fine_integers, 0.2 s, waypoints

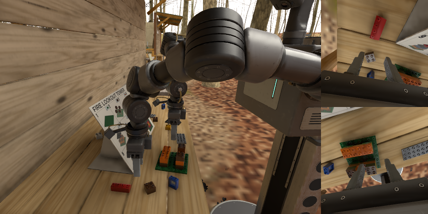R 448 -48 869, 0 1 -100, -22 -98 -1, 50. L 593 138 852, 0 0 -100, -10 -100 0, 50. Base. Camera 557 622 1237, -7 -94 -34, -100 7 1
44813,-4800,86887,-31167,3484,55,4951,59324,13818,85160,-31353,1569,-43,4951,0,0,0

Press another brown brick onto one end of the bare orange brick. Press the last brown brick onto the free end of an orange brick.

45840,-10606,86671,-31280,3220,14,4951,58766,14102,85039,-31388,474,-38,4951,-2,0,-1
